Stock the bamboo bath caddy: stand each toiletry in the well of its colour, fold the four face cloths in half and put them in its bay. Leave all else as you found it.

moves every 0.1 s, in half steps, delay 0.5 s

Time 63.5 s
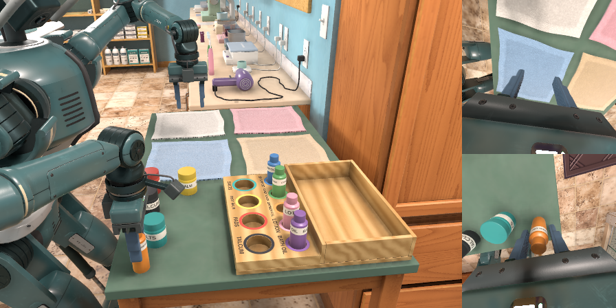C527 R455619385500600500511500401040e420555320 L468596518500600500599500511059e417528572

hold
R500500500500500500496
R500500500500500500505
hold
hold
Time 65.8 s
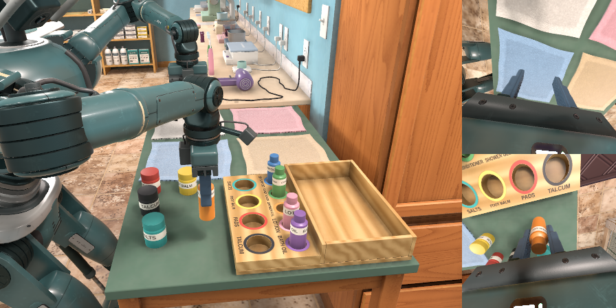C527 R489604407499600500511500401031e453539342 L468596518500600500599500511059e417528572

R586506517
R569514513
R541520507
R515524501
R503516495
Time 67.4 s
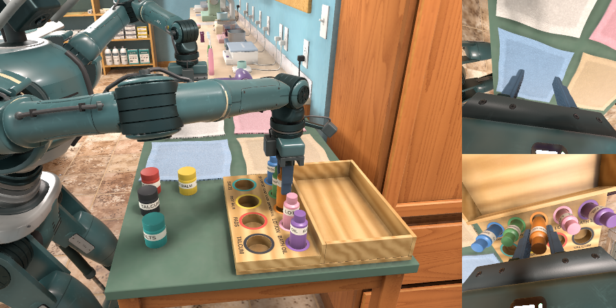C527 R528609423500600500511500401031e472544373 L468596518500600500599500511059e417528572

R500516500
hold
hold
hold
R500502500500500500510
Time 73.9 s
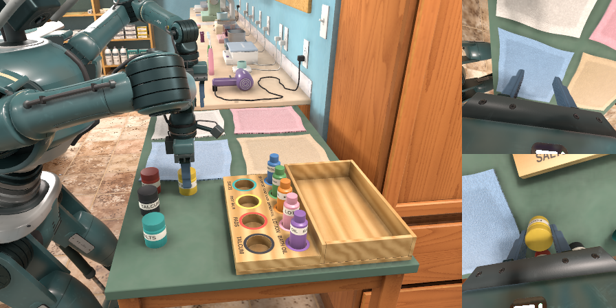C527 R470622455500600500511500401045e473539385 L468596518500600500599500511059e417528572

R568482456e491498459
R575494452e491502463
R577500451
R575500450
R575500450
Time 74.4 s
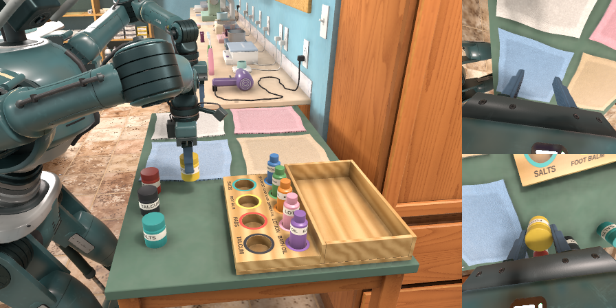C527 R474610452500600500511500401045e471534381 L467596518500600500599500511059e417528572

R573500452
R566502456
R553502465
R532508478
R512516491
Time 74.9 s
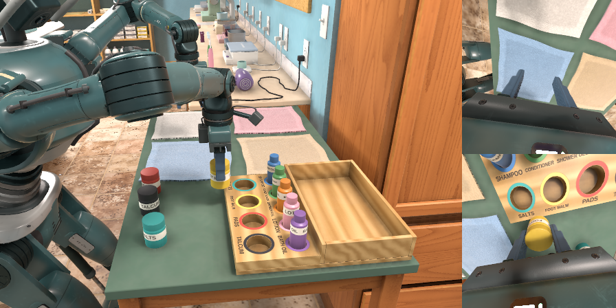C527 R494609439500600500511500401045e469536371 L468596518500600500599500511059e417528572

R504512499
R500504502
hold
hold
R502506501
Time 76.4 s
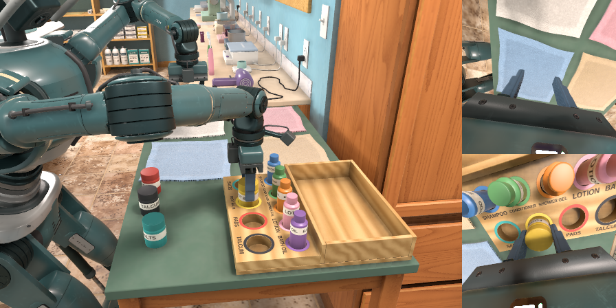C527 R509617430500600500511500401045e470543368 L468596518500600500599500511059e417528572

R500500500500500500510
hold
hold
hold
hold
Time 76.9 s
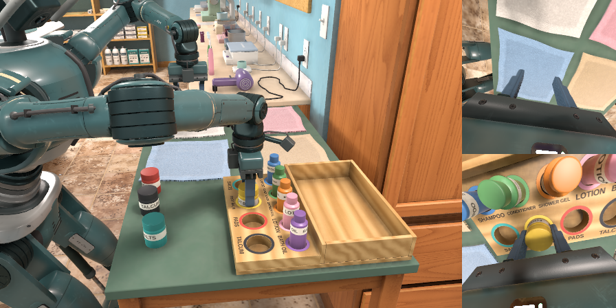C527 R509619430500600500511500401045e471544368 L468596518500600500599500511059e417528572

hold
R500486500
R500468500
R493446497
R481438490500500500503
R451456474e474468461
R423486460e466478442
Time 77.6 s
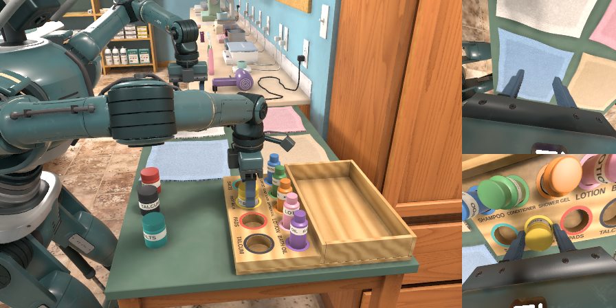C527 R509619430500600500511500401055e471544368 L468596518500600500599500511059e417528572

R409502453e462490433
R407506452500500502504e458496434
R405506454
R407506454
R407506452
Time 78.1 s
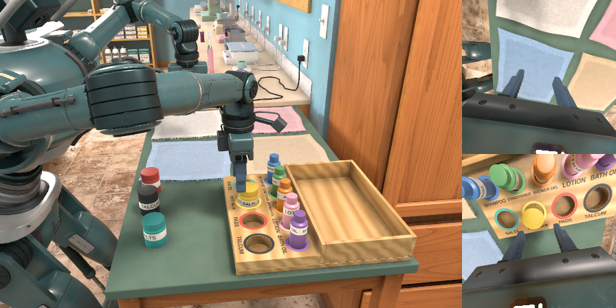C527 R501607426500600500511500401058e467538363 L468596518500600500599500511059e417528572

R407506454498500500504
R416506458
R428508465500500502500
R456514477e471510474
R481520490
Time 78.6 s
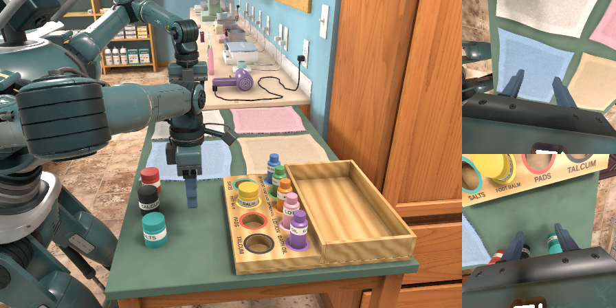C527 R474609412500600500511500401062e452538342 L468596518500600500599500511059e417528572

R495514497
hold
hold
R500510502
R502524501
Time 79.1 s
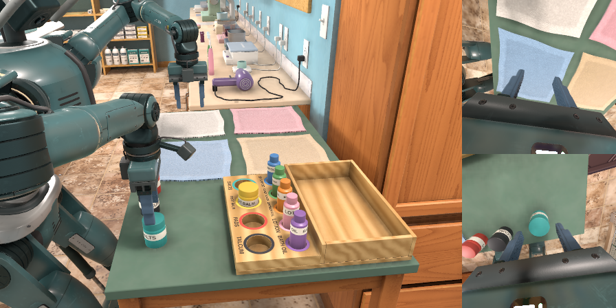C527 R459611405500600500511500401066e443541333 L468596518500600500599500511059e417528572

R502536500
R500542500
R500536500
R500526500
hold
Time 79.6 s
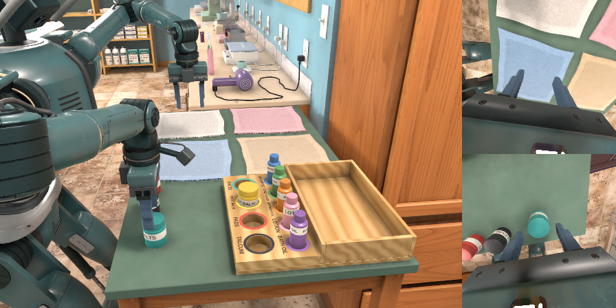C527 R458614405500600500511500401066e443542333 L468596518500600500599500511059e417528572

hold
R500500500
hold
R500500500500500500496
hold
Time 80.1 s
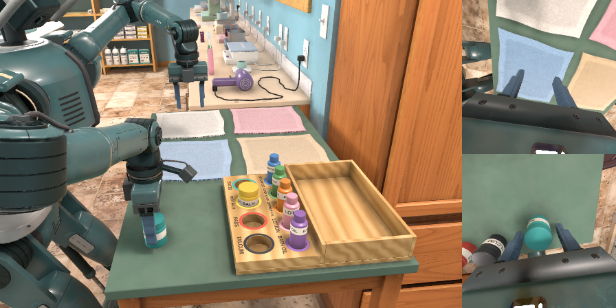C527 R459623405500600500511500401066e446545334 L468596518500600500599500511059e417528572

R500500500500500500496
R500500500500500500496
R500500500500500500496
R500500500500500500496
R500500500500500500496
R500500500500500500496
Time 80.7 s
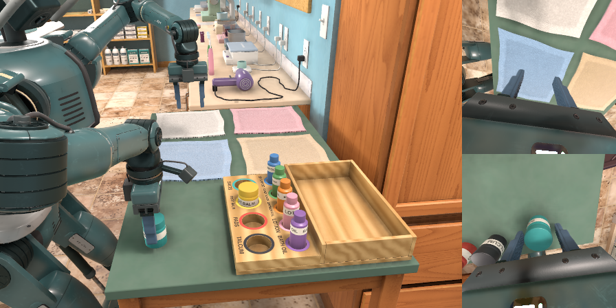C527 R459623405500600500511500401060e446546334 L468596518500600500599500511059e417528572

R500500500500500500496
R500500500500500500496
R500500500500500500496
R500500500500500500496
hold
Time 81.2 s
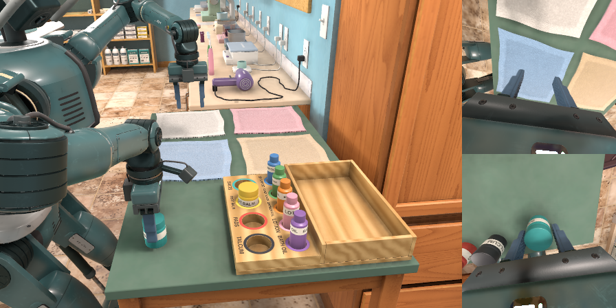C527 R459623405500600500511500401050e446546334 L468596518500600500599500511059e417528572

R500500500500500500496
hold
R500500500500500500505
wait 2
R500488500
R500472500
R500452502
R503440505e490470500
R520446526
R538460551
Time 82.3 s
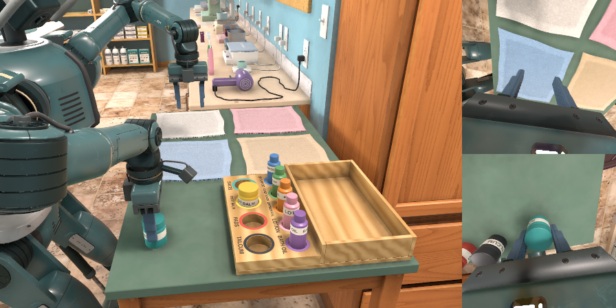C527 R459623405500600500511500401045e446546334 L468596518500600500599500511059e417528572

R551480568
R556494575
R556500575
R556500575
R556500575e543488580
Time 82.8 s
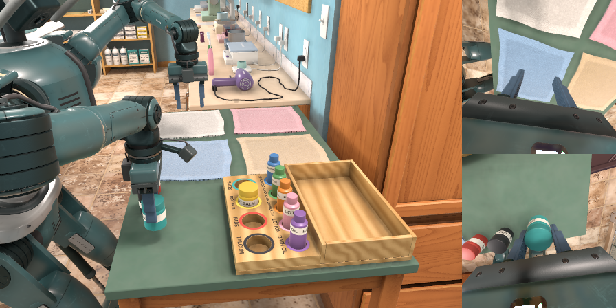C527 R461610409500600500511500401045e449538338 L467596518500600500599500511059e417528572

R556500575e539494579
R561500570500500498500
R566500563
R575500550
R583500538
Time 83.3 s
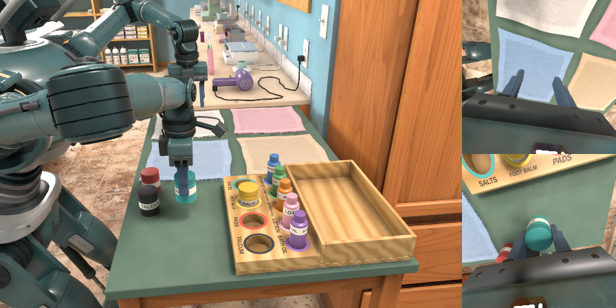C527 R476609429499600500511500401045e464534360 L468596518500600500599500511059e417528572

R578500525
R567502515
R543510507
R517516502
R504512499
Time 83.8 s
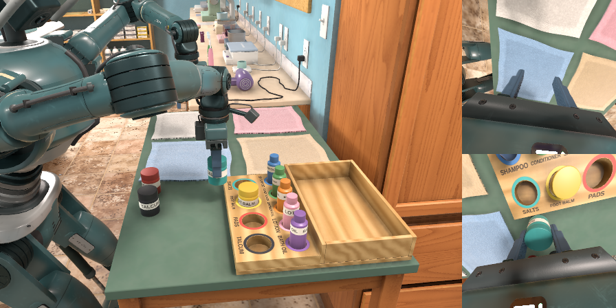C527 R492609445499600500511500401045e471536375 L468596518500600500599500511059e417528572

hold
R500500498
hold
hold
R500506498
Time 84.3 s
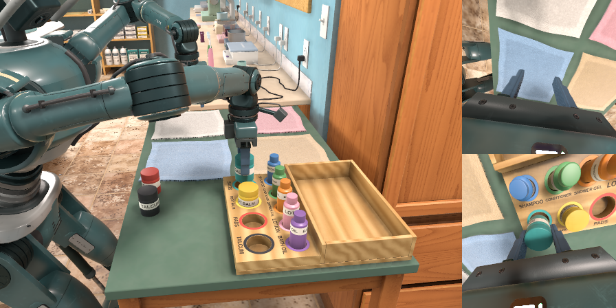C527 R506611449500600500511500401045e474541383 L468596518500600500599500511059e417528572

R497514497
R498520499
R500520500
R500520500
R500520500
R500520500
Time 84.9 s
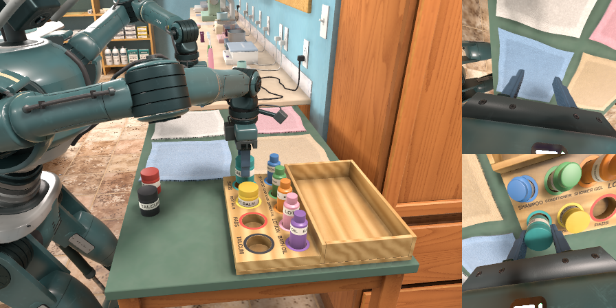C527 R506612448500600500511500401045e474541383 L468596518500600500599500511059e417528572

R500518500
R500510500
hold
hold
R500500500500500500510
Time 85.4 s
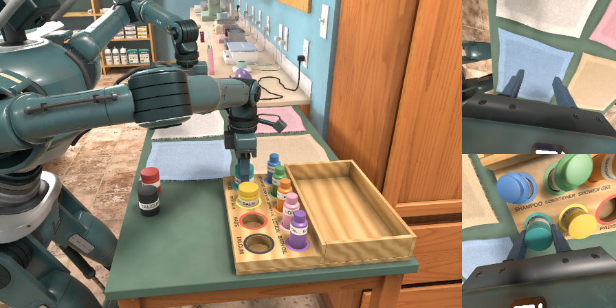C527 R506617448500600500511500401045e474544383 L468596518500600500599500511059e417528572

hold
hold
hold
hold
hold
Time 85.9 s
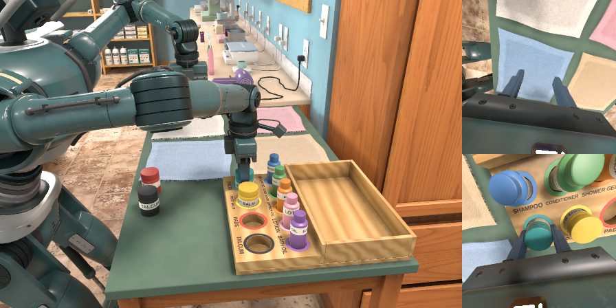C527 R506620448500600500511500401045e474545383 L468596518500600500599500511059e417528572

R500488500
R500472500
R498452499
R491440498500500500503e490462492
R462454488
R430478479500500500503
R412494475
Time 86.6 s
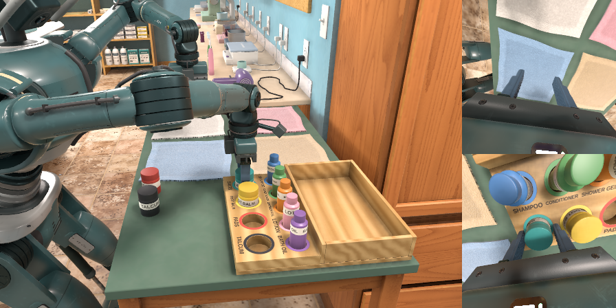C527 R506619448500600500511500401055e474545383 L468596518500600500599500511059e417528572

R408500476
R408504474
R408506474500500502504
R408506474
R408504474e484484477
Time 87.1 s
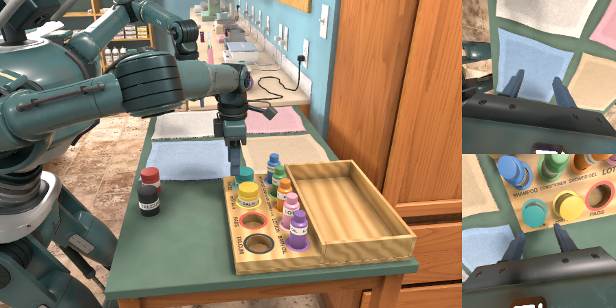C527 R496608445500600500511500401059e470536375 L468596518500600500599500511059e417528572

R410504476e486482483
R410506476499500502503
R419506478
R434506480
R460514489
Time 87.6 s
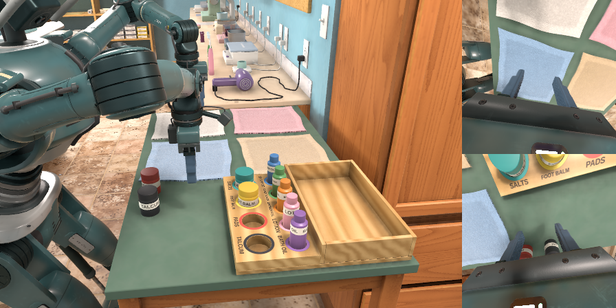C527 R471609438500600500511500401063e466532366 L468596518500600500599500511059e417528572

R485518497
R498514500
hold
hold
hold
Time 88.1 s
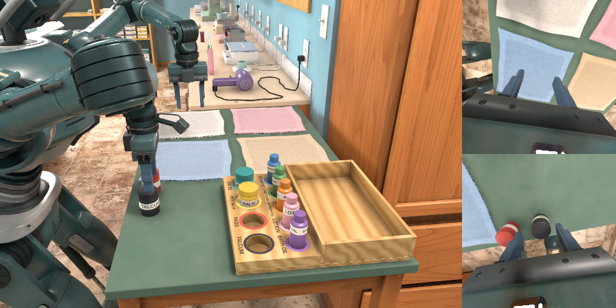C527 R451610433500600500511500401066e464530363 L468596518500600500599500511059e417528572

R502510500
R504522501
R504534501
R502540500
R500536500e509514510
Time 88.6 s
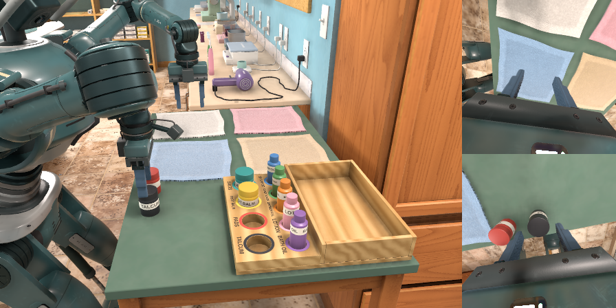C527 R449613432500600500511500401066e465532364 L468596518500600500599500511059e417528572

R500524500
R500510500
hold
hold
R500500500500500500496
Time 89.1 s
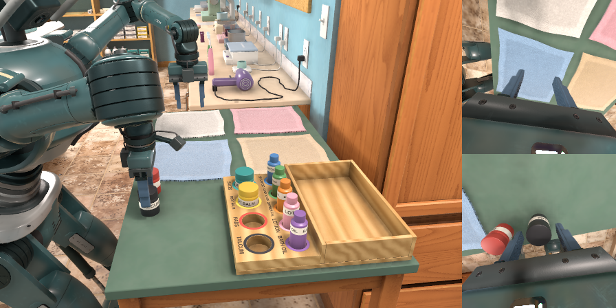C527 R450622433499600500511500401066e468536366 L468596518500600500599500511059e417528572

hold
R500500500500500500496
hold
R500500500500500500496
hold
R500500500500500500496
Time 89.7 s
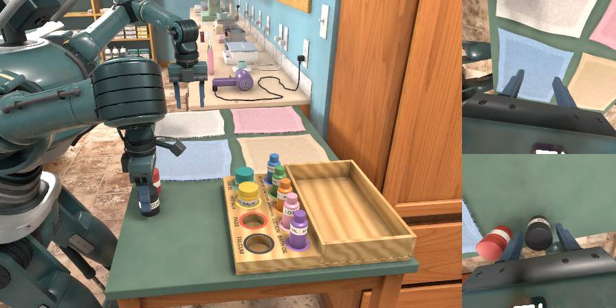C527 R450623433500600500511500401062e468537367 L468596518500600500599500511059e417528572

hold
R500500500500500500496
hold
R500500500500500500496
hold
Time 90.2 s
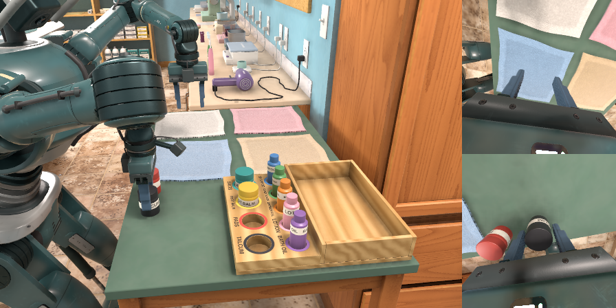C527 R450623433500600500511500401054e468537367 L468596518500600500599500511059e417528572

R500500500500500500496
R500500500500500500505
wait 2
R500486500
R500470500
R504448499
R511434493
R535446473
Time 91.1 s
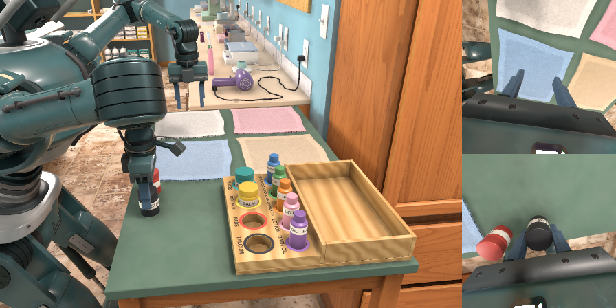C527 R450623433500600500511500401045e468537367 L468596518500600500599500511059e417528572

R561470451
R576490439500500500500
R580498438e465518438
R580500438e468514450
R580500436
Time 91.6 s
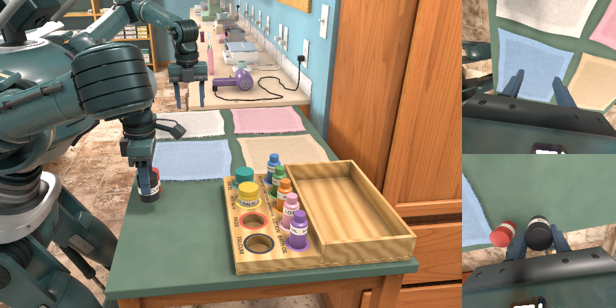C527 R452611431500600500511500401045e464532363 L468596518500600500599500511059e417528572

R580502436
R578502437
R581500440
R581500442
R587500451
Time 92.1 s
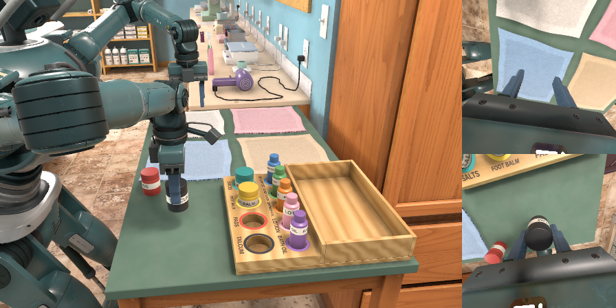C527 R474608413499600500511500401045e453536343 L468596518500600500599500511059e417528572

R589500461e516500517
R587498476e525496527
R575500487e530500532
R548510495
R522518499
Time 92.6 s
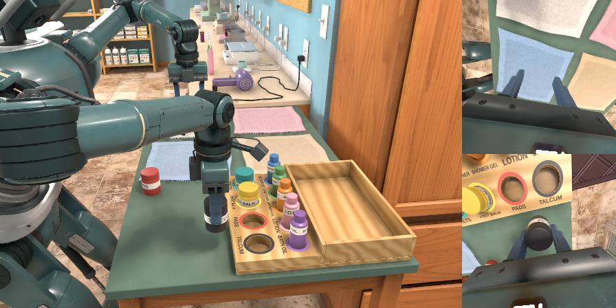C527 R494609398499600500511500401045e450540339 L468596518500600500599500511059e417528572

hold
R502504500500500498500
R500500500
hold
hold
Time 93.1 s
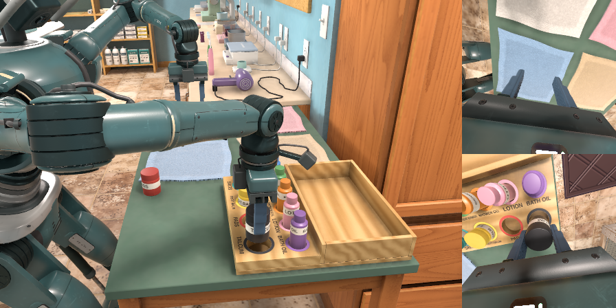C527 R512610393499600500511500401045e456541345 L468596518500600500599500511059e417528572

R500506500
R500512500
R498518499
R498522499
R500524500
R500522500
